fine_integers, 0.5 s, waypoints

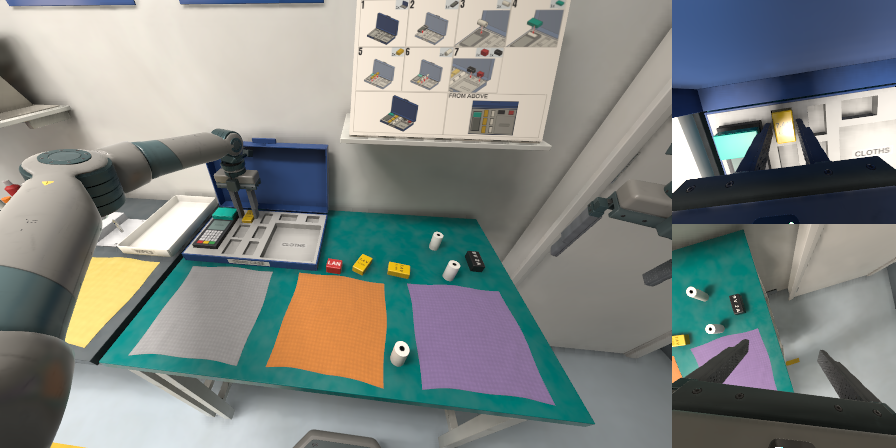R 479 -471 209, 15 -7 -99, -42 -91 0, 128. L 752 390 46, -1 0 -100, 0 -100 0, 44. Base. Head 6 40. Camera 140 8 549, 76 8 -65, 11 -99 0
47877,-47133,20894,30182,-6699,2541,12800,75225,38992,4562,31388,13,-83,4414,0,0,0,1058,6994

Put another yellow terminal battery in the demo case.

47864,-47126,20910,30181,-6697,2535,12800,72570,35447,8653,31318,-814,327,5614,15,8,2,1048,6974
